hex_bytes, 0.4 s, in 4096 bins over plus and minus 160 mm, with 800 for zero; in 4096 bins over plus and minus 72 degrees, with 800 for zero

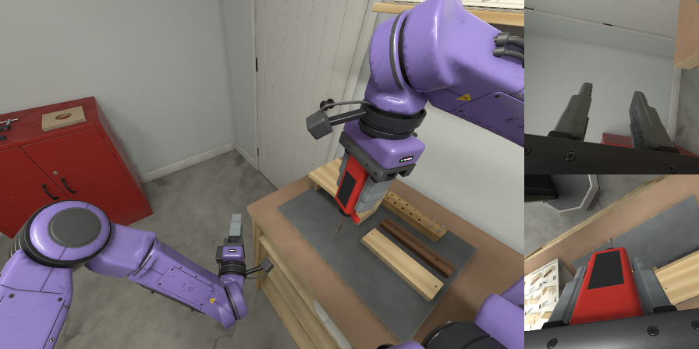R 157 261 237, 1 100 0, -26 0 97, 46. L -73 528 353, 0 -2 100, 0 100 2, 44. Base. Head -15 43. Camera 655, 0 68 73, 100 0 0

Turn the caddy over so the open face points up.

8008008008008008009CD8068008018008008008767FF800677800800
